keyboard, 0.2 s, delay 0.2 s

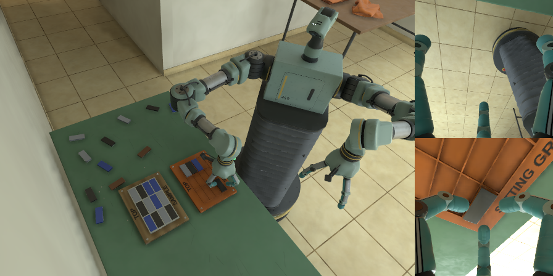R 134 997 616, 0 100 0, 84 0 55, 44, tips 0 -30 133, 26 15 133, -26 15 133. L 449 753 479, 0 100 0, -96 0 29, 142, tips 0 82 147, 71 -41 147, -71 -41 147. Base. Camera 1830, 6 76 65, 100 -8 0

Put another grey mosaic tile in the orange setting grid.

R> a37 r1 w30 q3
